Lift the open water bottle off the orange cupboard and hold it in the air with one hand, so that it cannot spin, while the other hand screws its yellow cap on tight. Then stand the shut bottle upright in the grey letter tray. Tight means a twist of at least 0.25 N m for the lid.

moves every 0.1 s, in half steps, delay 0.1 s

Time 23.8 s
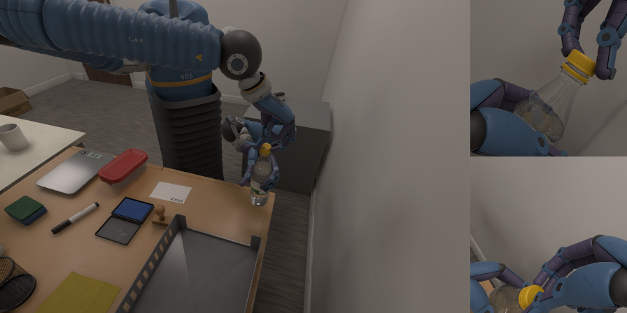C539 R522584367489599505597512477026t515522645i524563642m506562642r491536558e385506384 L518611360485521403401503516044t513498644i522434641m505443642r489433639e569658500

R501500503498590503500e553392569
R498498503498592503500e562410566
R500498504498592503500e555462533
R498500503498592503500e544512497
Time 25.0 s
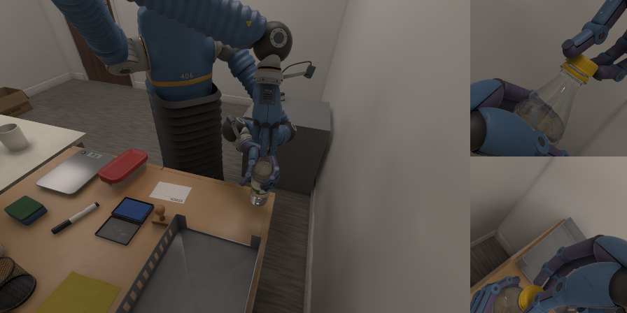C539 R523585368500599513487513402026t515522645i524563642m507562642r491536558e408489398 L519612360485522404401503516044t514497644i522434641m505443642r489433639e569658500

R498498503500514500500t503530498i498486495m499487494
R498498506500532500500t504546493i497479492m499480490
R500500507499552502500t505548492m499479490e537532486
R503500507498568503500t506550491i496477491m499477489e541558469
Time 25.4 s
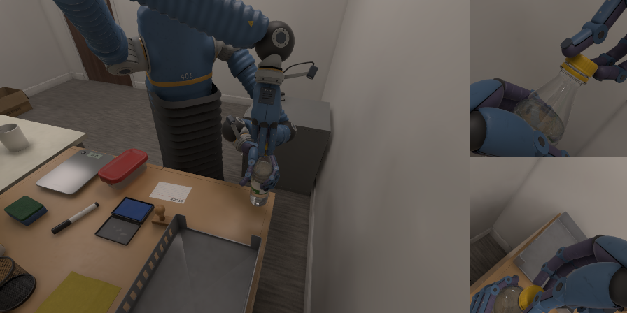C539 R523584368502599513472513405025t514523645i524563642m506562642r491536558e411490398 L518611360485521403401503516044t514497644i522434641m505443642r489433639e569658500

R502502504498576503500e543570463
R501500503499576502500e542560472
R499500502499576502500
R500500504499574502500e553522503
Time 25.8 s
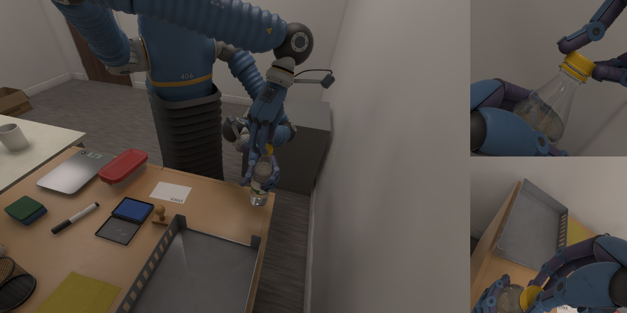C539 R524585368508599509422512438024t513524644i524563642m506563643r491536558e418500393 L518612360485521403401503516044t514497644i522434641m505443642r489433639e569659500

R501500503499566502500e550504515
R501500503501558503500t511548492m499475488
R499500502501548503500
R499502502499538502500t515549492
